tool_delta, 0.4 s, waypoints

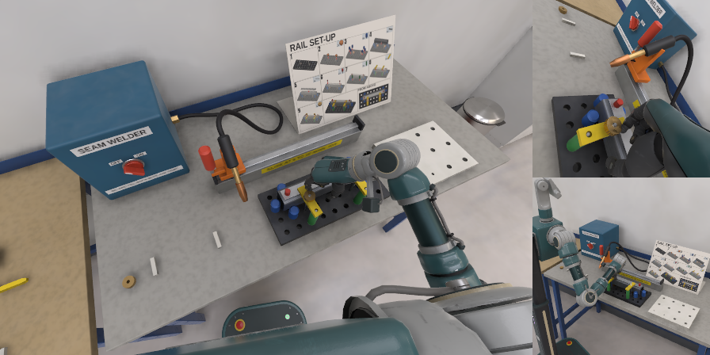R 144 582 297, 0 100 1, -93 0 37, 23, tips 15 22 125, 14 77 126, 6 43 74, -10 40 66, -21 39 59. Base. Head -9 59. Camera 702, 0 86 51, 100 0 0

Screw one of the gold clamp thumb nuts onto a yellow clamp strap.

R522475500500500500495t500500500i502492499m500500500r500500500l501500499 B500500500
